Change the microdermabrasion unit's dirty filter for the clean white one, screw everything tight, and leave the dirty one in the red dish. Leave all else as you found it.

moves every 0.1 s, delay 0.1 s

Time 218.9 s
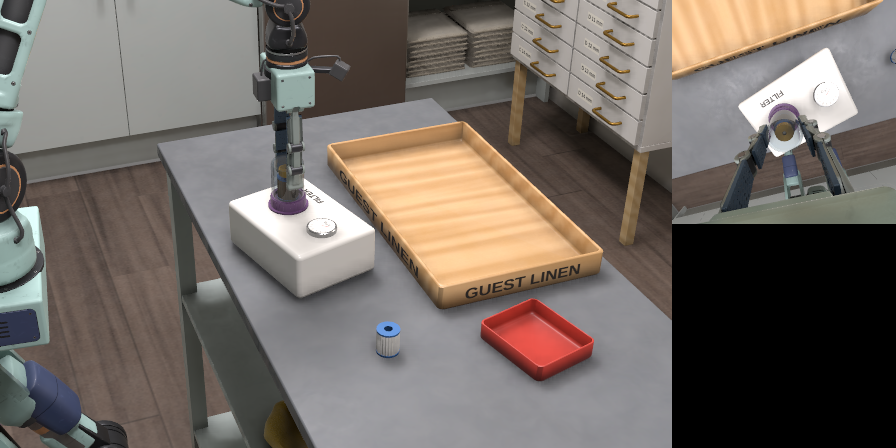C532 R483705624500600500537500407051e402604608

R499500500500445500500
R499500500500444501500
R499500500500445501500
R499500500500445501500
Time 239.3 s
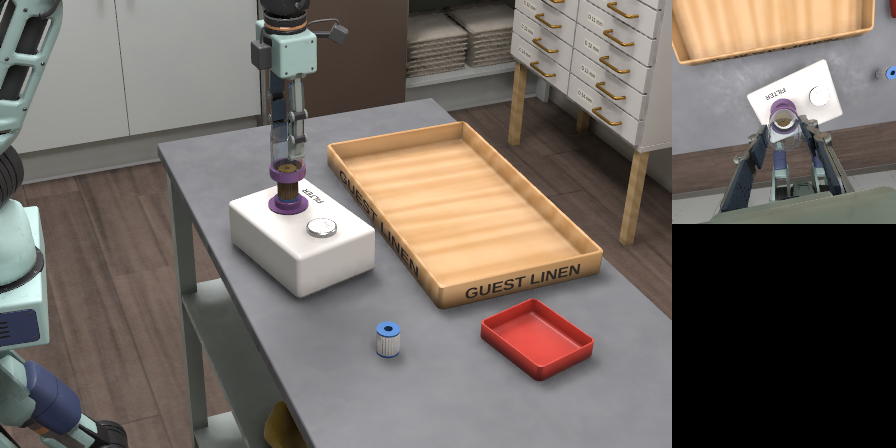C532 R483689624500600500540500408053e413602573

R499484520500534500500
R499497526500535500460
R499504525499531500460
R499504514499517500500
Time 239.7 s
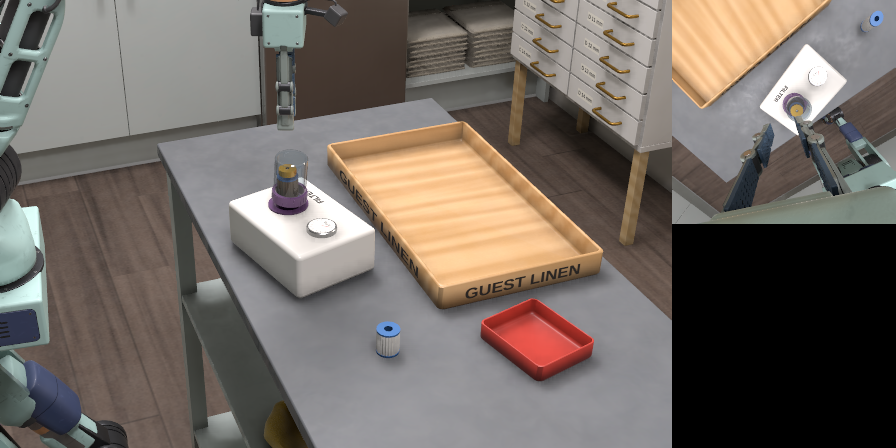C532 R482683633500600500492500400035e413602578

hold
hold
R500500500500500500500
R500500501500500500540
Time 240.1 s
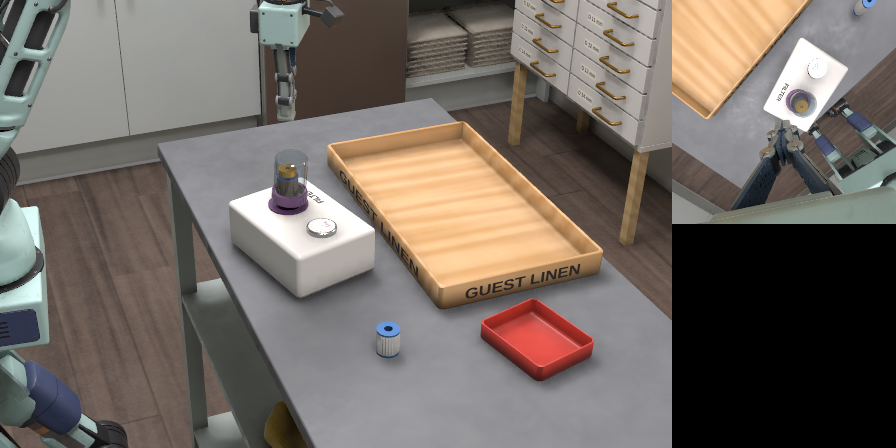C532 R482684635500600500482500402000e414602580

R500500500500500500540
R500500500500500500540
R500500500500500500540
R500500500500500500540
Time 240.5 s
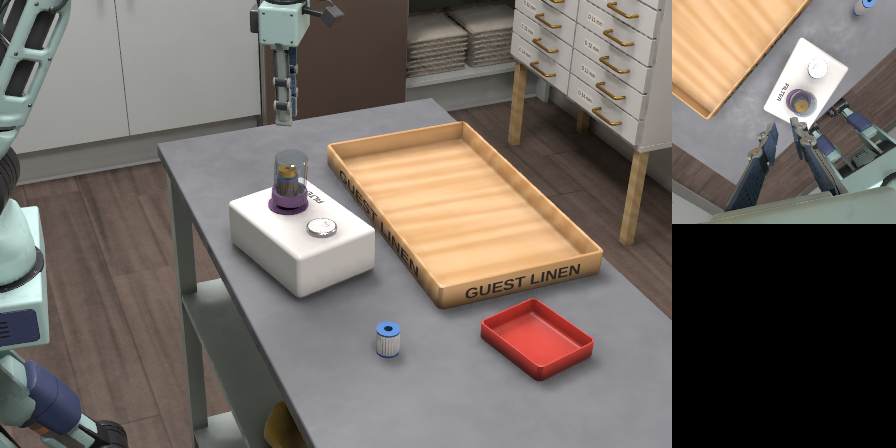C532 R482684635500600499482499402032e414602580

R500500500500500500540
R500500500500500500527
hold
hold
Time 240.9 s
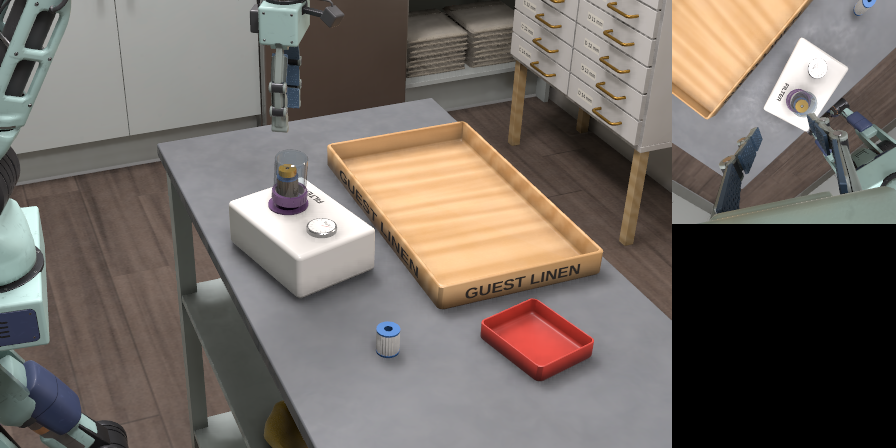C532 R482684635500600499482499402080e414602580

hold
R500501498
R503505488501500501500
R505510478503500503500
R506515473504500504500
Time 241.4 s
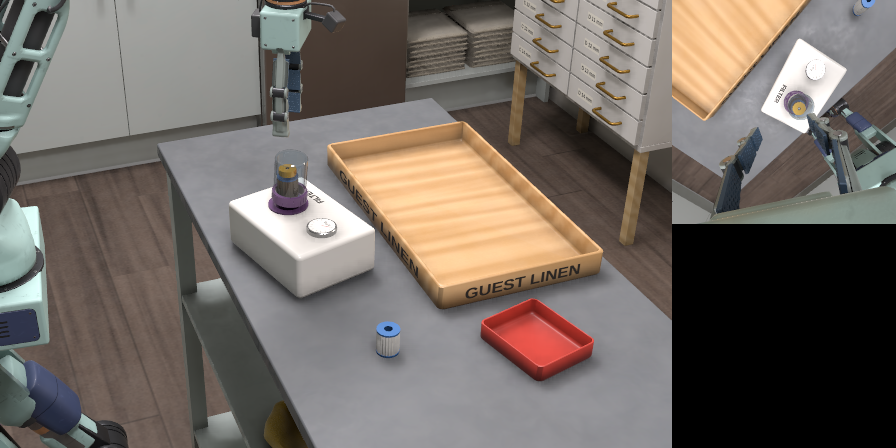C532 R482685632499600501482500402080e414602579

R506519475504500504500
R503524484
R500528493501500502500
R499527499
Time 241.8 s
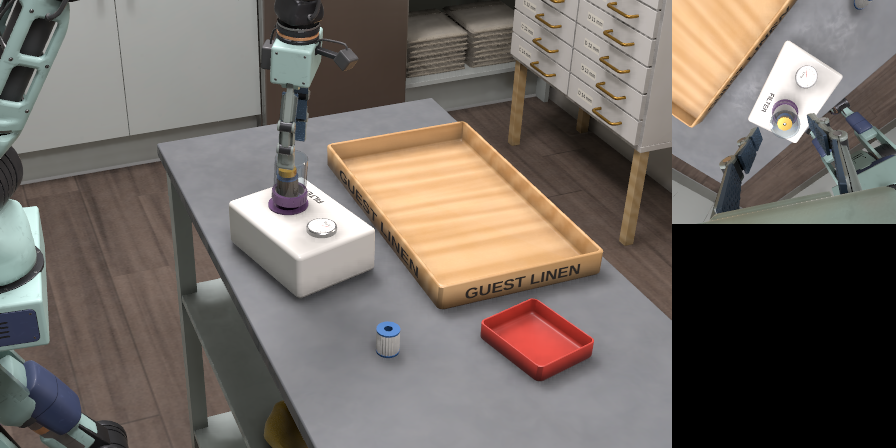C532 R484696623494600505482504402080e417604574

R499521500
R498511501
hold
R500500500
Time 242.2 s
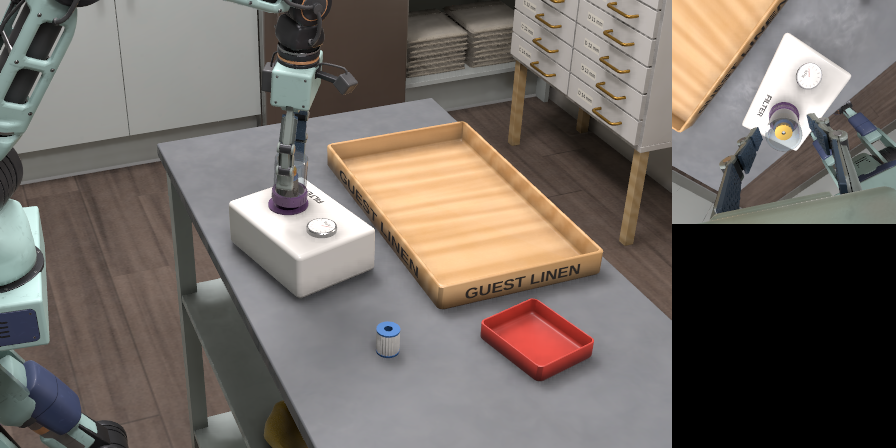C532 R484702623493600505482504402080e419605574

hold
R500500500500500500460
R500500500500500500460
R500500500500500500460
R500500500500500500460
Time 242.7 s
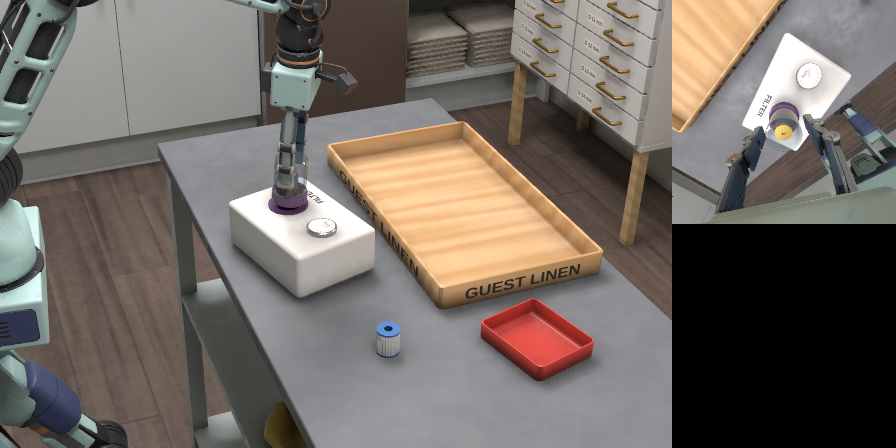C532 R484702623493600505482504402061e419604574

R500500500500500500460
R500500500500500500490
R500497500500500500490
R500485500500500500490
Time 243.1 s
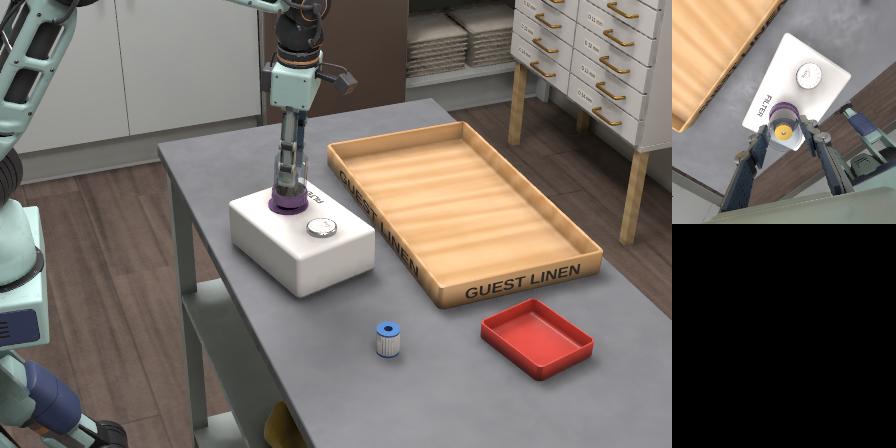C532 R484702623493600505482504402051e419604574

R500471500500501500500
R500463500500505500500
R500461502499510500500
R499471511498516500500
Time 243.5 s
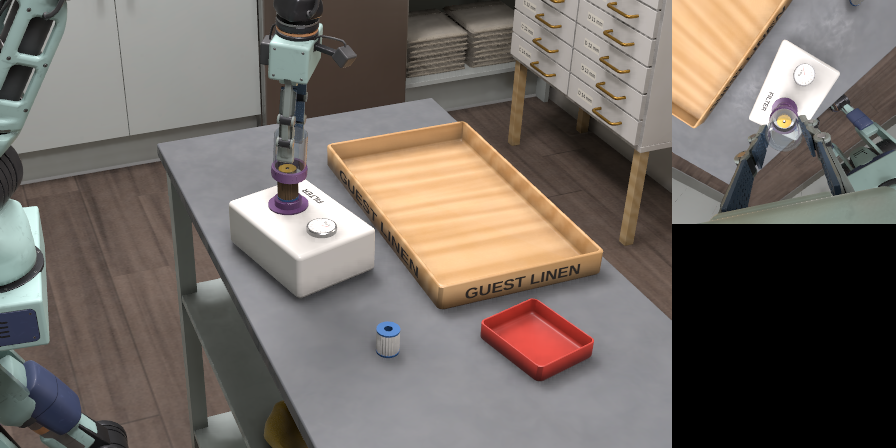C532 R484689623494600506477504403051e415603574

R498484521498523501500
R498498530497529501500
R497507536497533500500
R496511538497535500500
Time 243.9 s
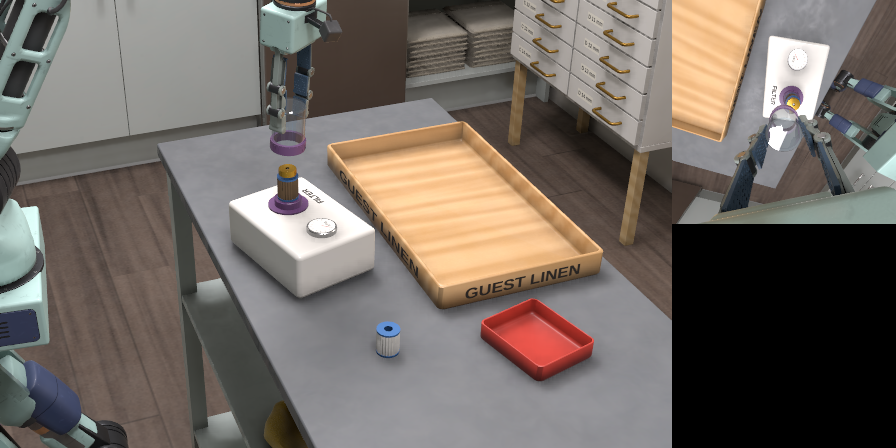C532 R483684633495600504442500418051e415603579

R496511539498536500500
R497510539498536499500
R496511538498537499500
R496513538498537499500
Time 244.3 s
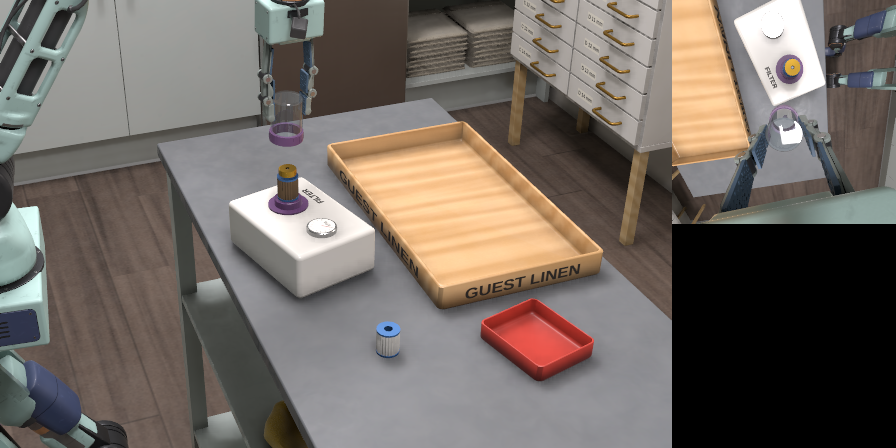C532 R481688650497600503408498460051e419606589

R497516536498536500500
R497522533498536500500
R497528528499537499500
R497532520499536498500
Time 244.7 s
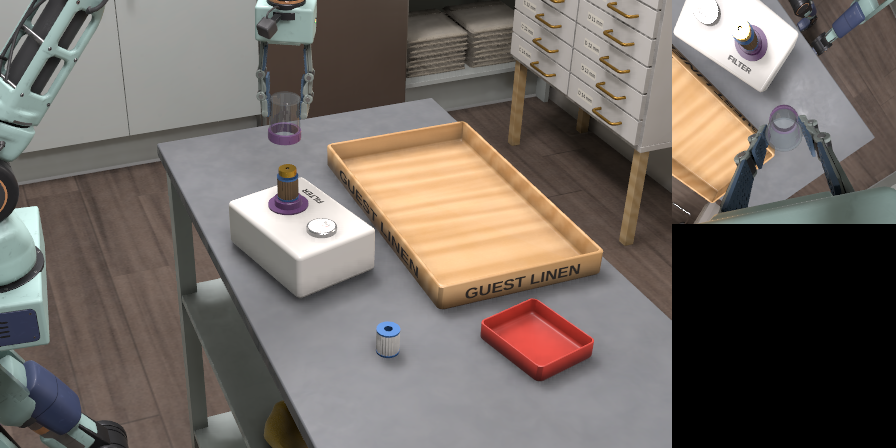C532 R480697666498600501401498515051e423611600

R498537513499536498500
R500542507499531499500
R500545503500525499500
R500538500500514499500
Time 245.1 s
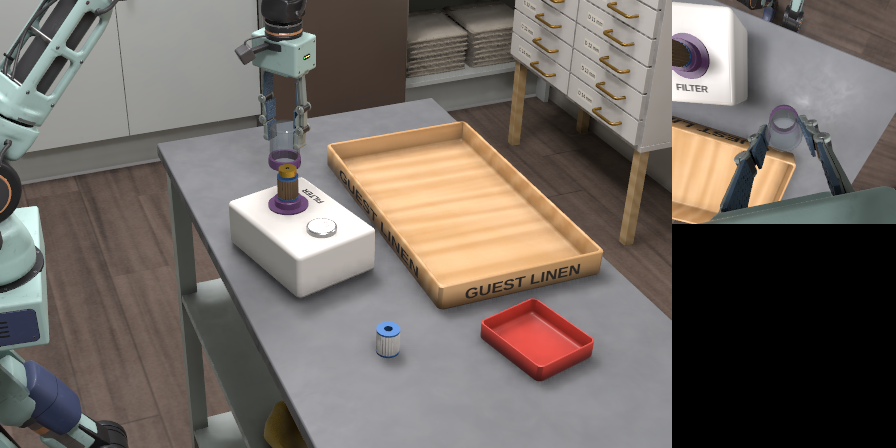C532 R479715671499600500421500561051e424616609

R499529499
R500519499
R500514500
R500507500
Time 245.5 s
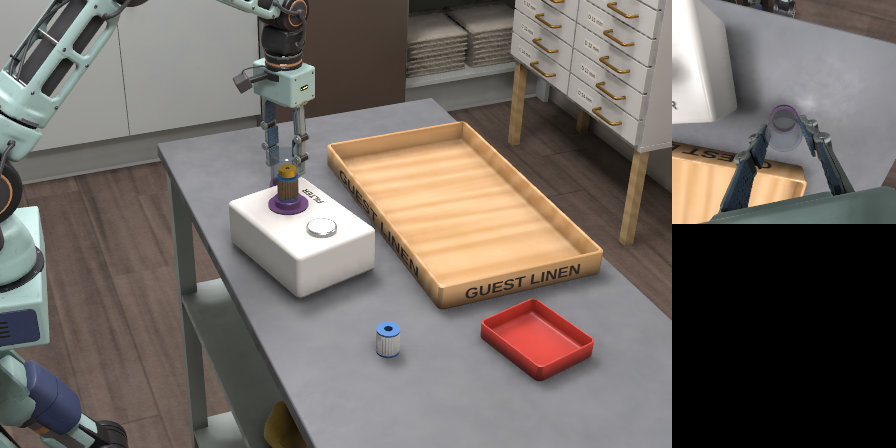C532 R479726671500600500426500567051e426619611

hold
hold
R500504501500500501522
hold
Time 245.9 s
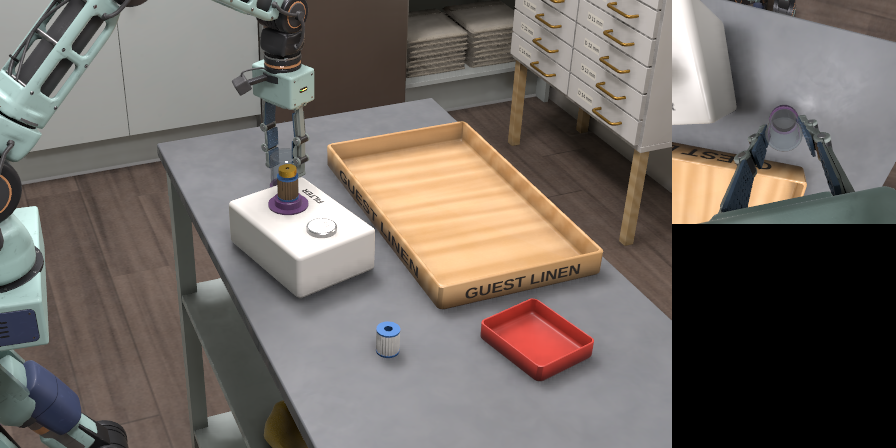C532 R479726671501600500426500567051e426619612

R500503500
hold
hold
hold
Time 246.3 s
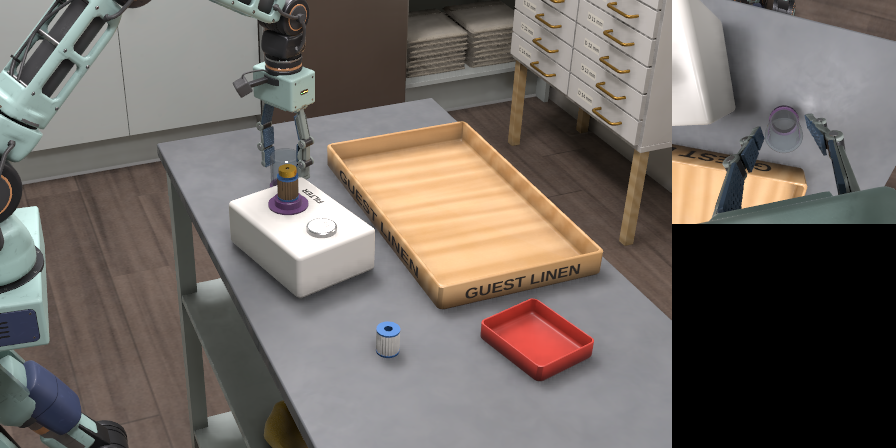C532 R479727671500600500426500567074e427619612

R500497500
R500484500
R500470500501501499500
R501462500503509496500
R501461499505519494500
